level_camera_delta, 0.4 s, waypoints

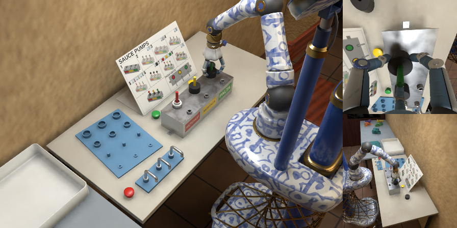R 177 1214 1459, 0 100 1, 30 1 -95, 49, tips 0 -31 146, 29 16 146, -29 18 146. Base. Camera 2153, -1 72 69, 100 1 0

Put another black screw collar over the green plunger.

R499502500500608500485t500514495i479489492m518489493 B500500500
